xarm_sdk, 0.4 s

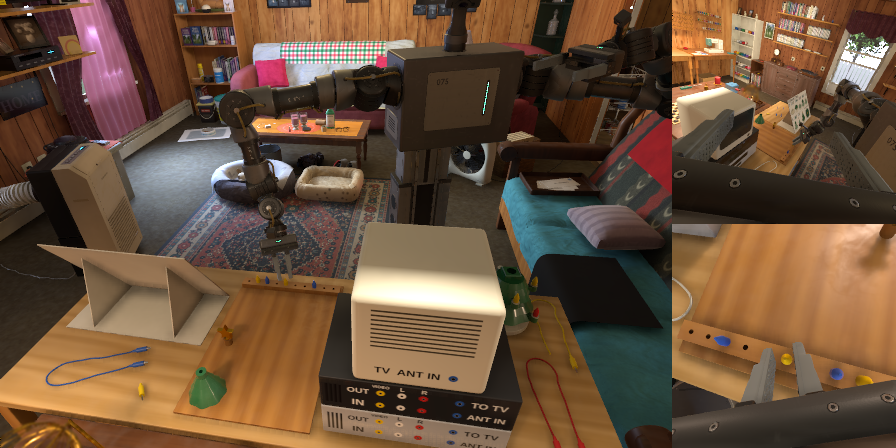R 276 -569 820, 57 7 -82, 13 -99 0, 22. L 382 98 1391, 12 -98 -14, -99 -12 0, 110. Camera 1217 -547 1600, -83 13 -54, 17 98 -3
right.set_servo_cartesian([275.7, -569.0, 819.5, -179.9, -35.1, 7.2])
right.set_gripper_position(167)
left.set_servo_cartesian([382.4, 97.6, 1391.3, -178.6, -82.2, -84.4])
left.set_gripper_position(850)

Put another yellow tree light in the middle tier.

right.set_servo_cartesian([276.7, -568.6, 802.7, -180.0, -35.1, 7.2])
left.set_servo_cartesian([381.7, 97.8, 1391.5, -178.4, -82.2, -84.5])
